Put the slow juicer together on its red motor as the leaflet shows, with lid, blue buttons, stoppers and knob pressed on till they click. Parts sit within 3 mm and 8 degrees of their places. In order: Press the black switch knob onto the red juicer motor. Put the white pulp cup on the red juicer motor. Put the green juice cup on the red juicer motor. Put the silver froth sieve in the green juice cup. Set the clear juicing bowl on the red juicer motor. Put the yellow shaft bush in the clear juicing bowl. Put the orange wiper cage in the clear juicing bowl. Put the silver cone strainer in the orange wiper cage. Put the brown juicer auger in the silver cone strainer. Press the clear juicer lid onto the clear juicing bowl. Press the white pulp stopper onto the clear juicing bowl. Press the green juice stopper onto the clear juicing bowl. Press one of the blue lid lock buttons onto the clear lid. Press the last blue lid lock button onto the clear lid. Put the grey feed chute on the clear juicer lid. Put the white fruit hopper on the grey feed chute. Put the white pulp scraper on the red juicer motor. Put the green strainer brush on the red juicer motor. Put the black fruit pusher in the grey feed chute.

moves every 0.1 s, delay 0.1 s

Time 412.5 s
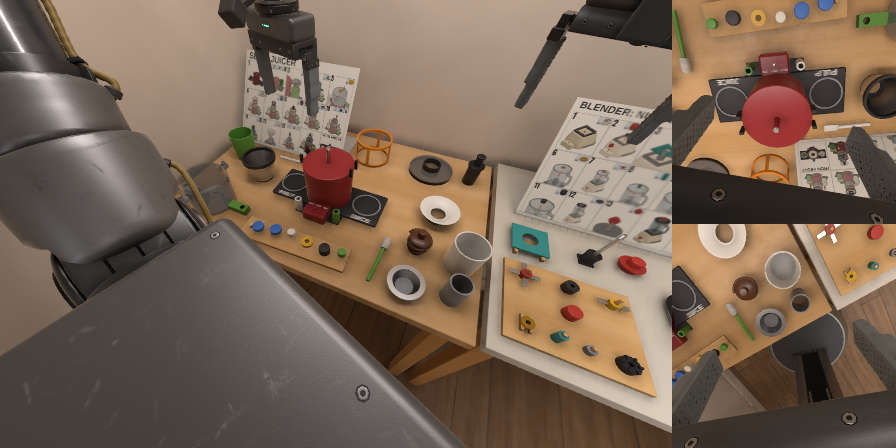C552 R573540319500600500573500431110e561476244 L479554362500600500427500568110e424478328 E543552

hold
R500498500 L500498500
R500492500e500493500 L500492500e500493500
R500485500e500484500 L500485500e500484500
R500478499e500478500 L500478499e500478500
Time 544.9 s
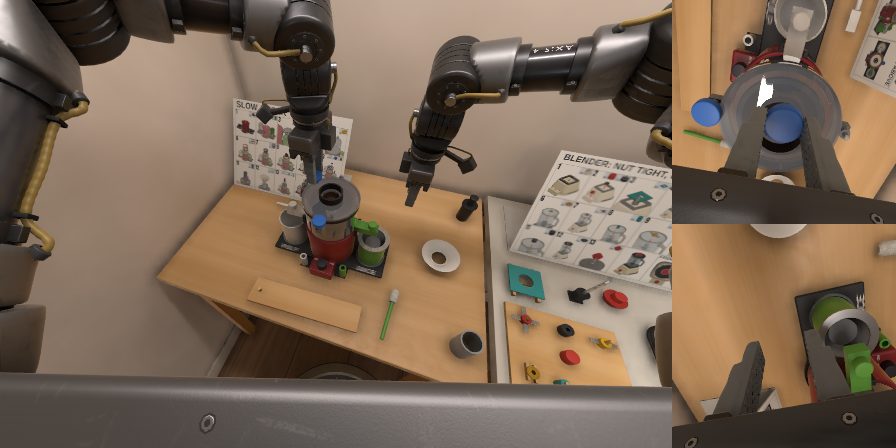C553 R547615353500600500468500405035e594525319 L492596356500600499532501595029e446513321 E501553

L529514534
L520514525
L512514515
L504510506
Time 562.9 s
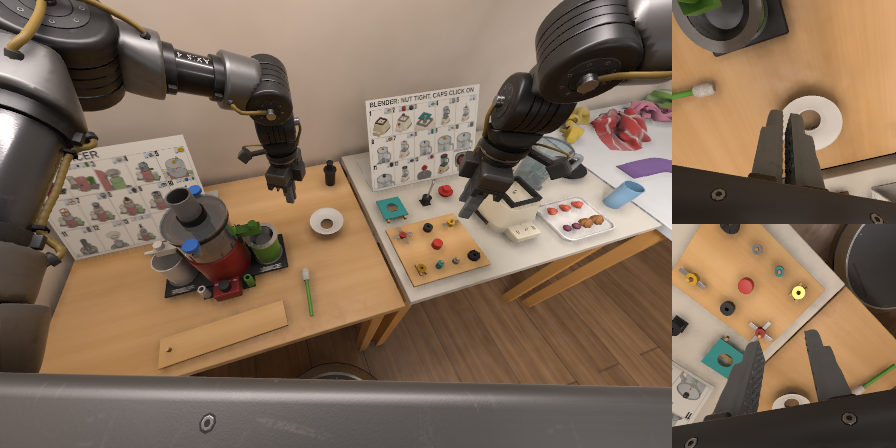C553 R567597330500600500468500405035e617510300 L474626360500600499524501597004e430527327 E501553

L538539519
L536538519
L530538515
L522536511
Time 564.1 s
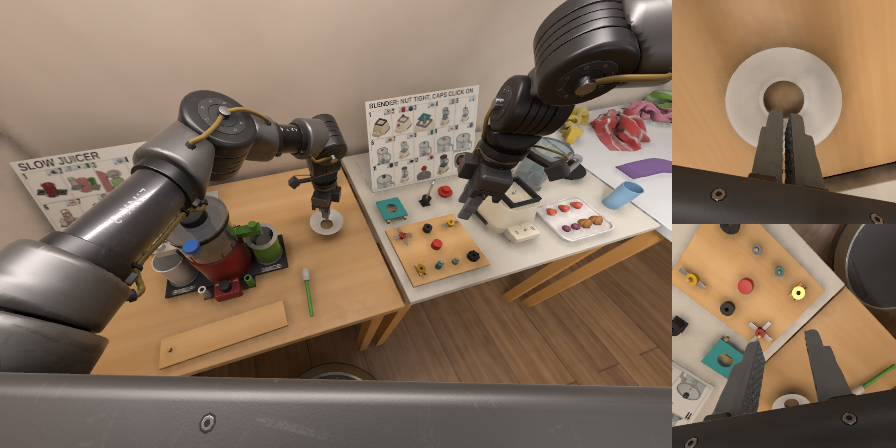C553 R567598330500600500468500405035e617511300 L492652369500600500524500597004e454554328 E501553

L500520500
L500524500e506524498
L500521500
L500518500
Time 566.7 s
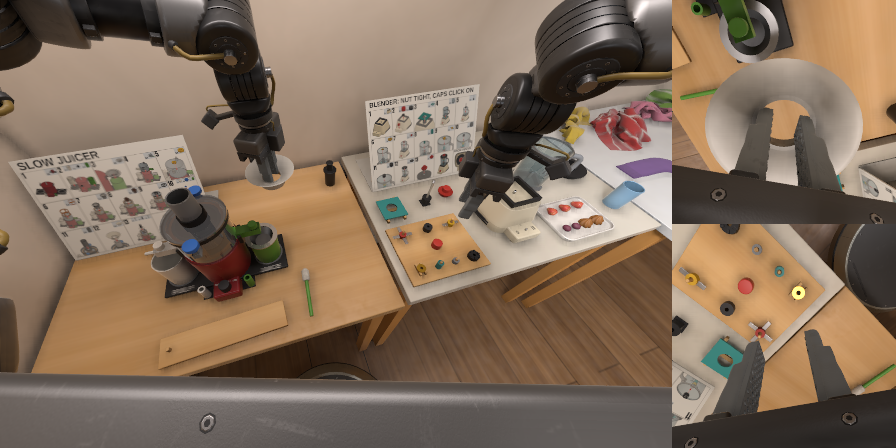C553 R567598330500600500468500405035e617510300 L459594353500600500524500597020e409506315 E501553

L453472478e462475469
L450482476e460481468
L448490475e456491469
L449496475e456500471
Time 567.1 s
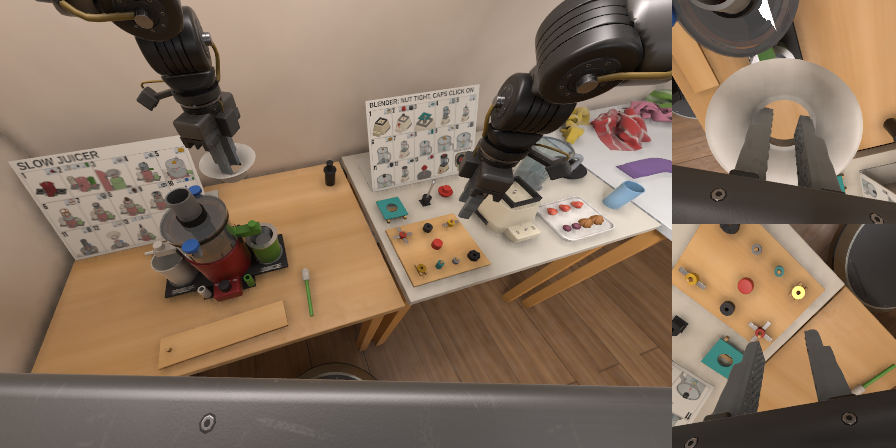C553 R567598330500600500468500405035e617510300 L440584344501600500524500597020e392498302 E501553

L453500477e460504472
L459501480
L471504485
L483507491
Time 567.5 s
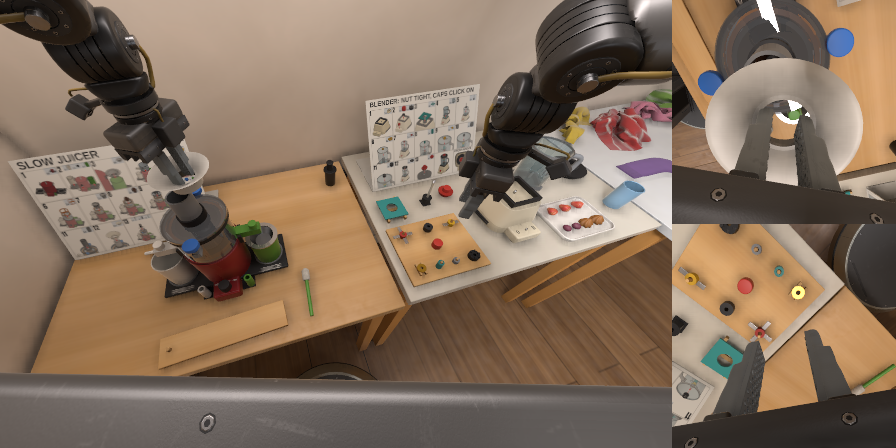C553 R567597330500600500468500405035e618510300 L422583335501600500524500597020e378501292 E501553

L492507496
hold
hold
hold
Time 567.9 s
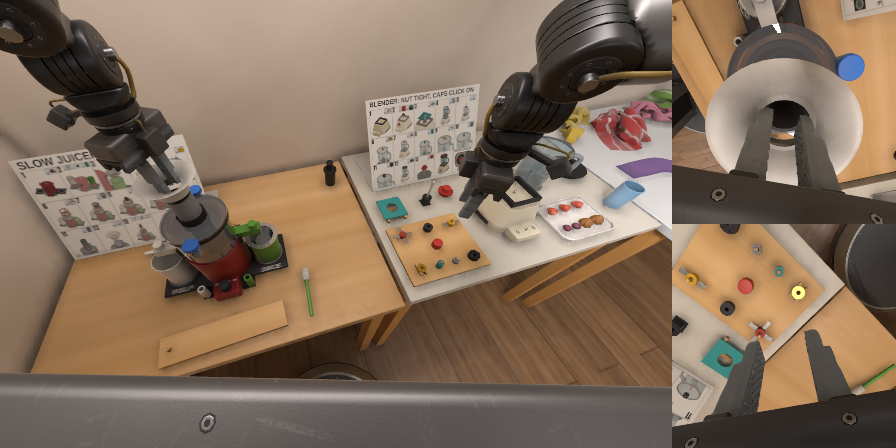C553 R567597330500600500468500405035e617510300 L418585334501600500524500597020e376502291 E501553

hold
L500501500
L500503500
L500505500
L500506500
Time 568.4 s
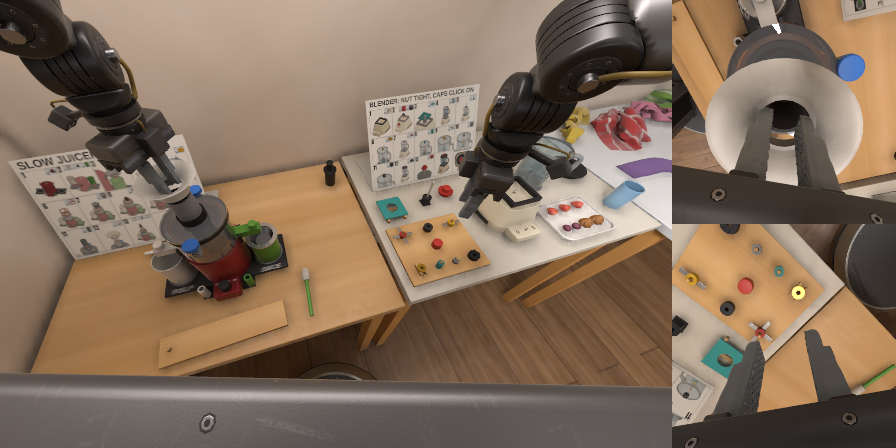C553 R567597330500600500468500405035e617510300 L419586334500600500524500597020e376503291 E501553

L500506500
L500506500
L500505500
L500505499
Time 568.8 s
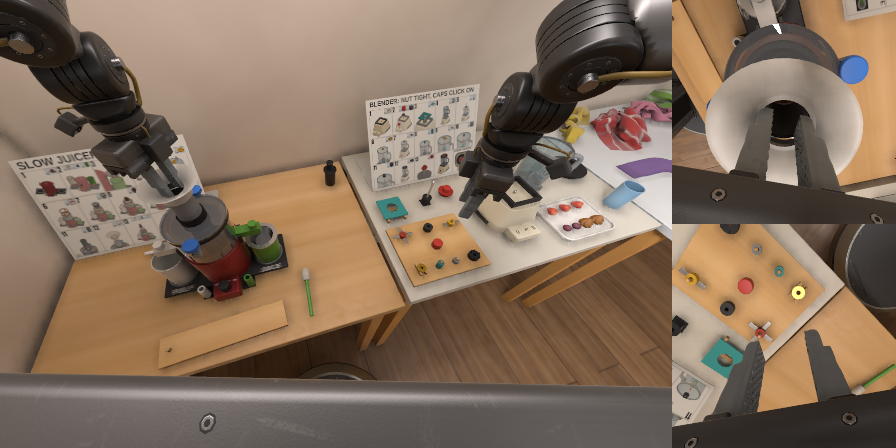C553 R567597330500600500468500405035e617510300 L419589334500600500524500597020e375504292 E501553

L500506499
L500506500
L500505500
L500503500
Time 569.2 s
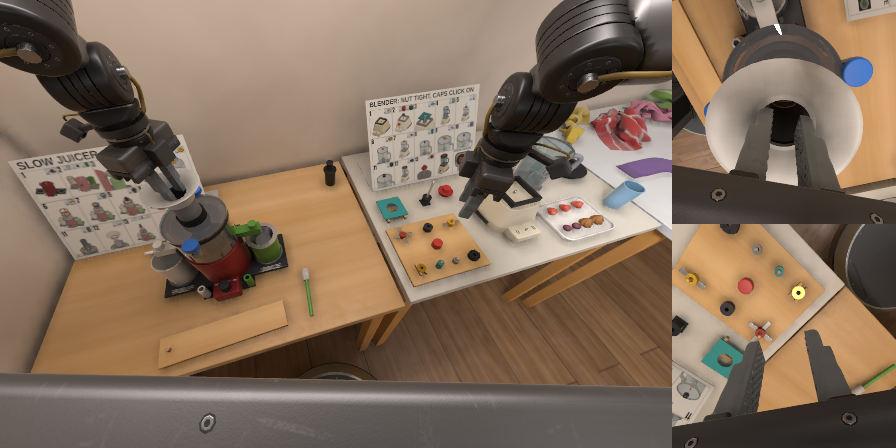C553 R567597330500600500468500405035e617510300 L419591334500600500524500597020e375505293 E501553

hold
hold
L501501500500500500490
L500501500500500500490
L500501500500500500490
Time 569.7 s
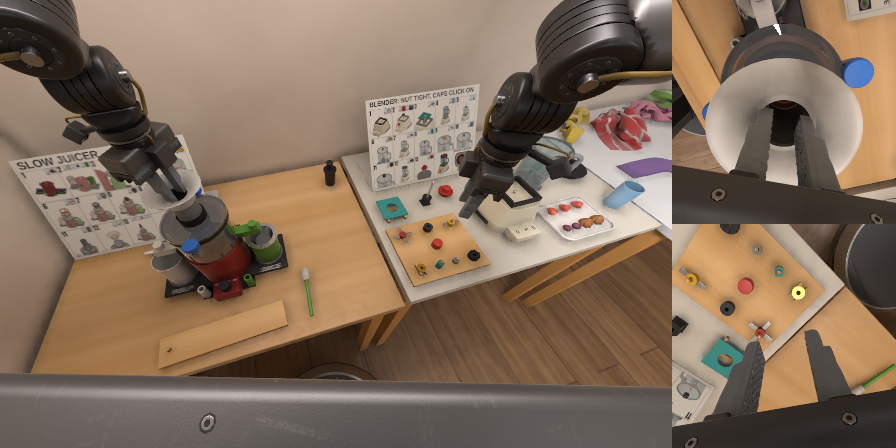C553 R567597330500600500468500405035e617510300 L419592334500600500524500597020e375505293 E501553

hold
L500500500500500500497
hold
hold
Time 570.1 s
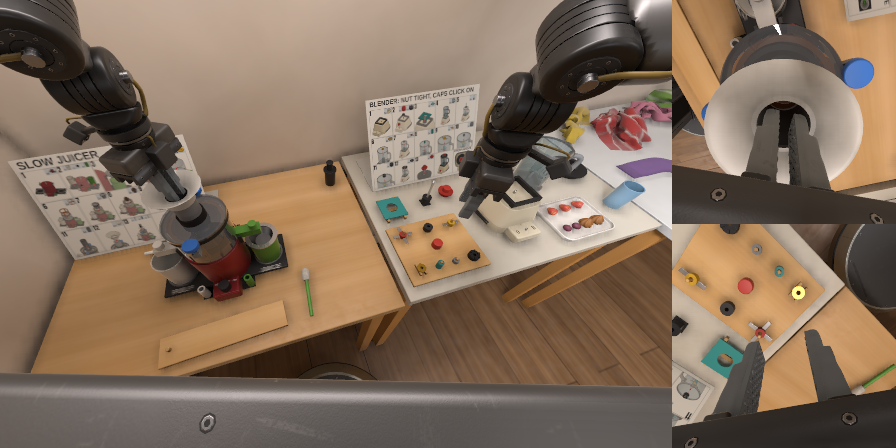C553 R567597330500600500468500405035e617510300 L418592334500600500524500597010e375506293 E501553

hold
hold
hold
L498483500500503499500
